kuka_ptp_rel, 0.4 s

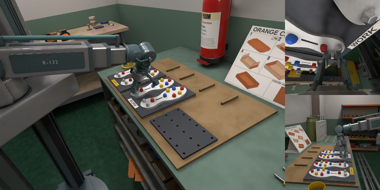R joints -54 78 46 46 22 -91 -123, 273 445 55, -43 4 -90, -10 -99 0, 23. Torso joints 706. Base. Camera 740 -208 525, -46 70 -54, 87 47 -12

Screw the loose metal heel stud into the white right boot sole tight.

PTP_REL {A1 -5.85, A2 1.33, A3 -13.6, A4 -13.7, A5 -11.78, A6 6.47, A7 6.83}
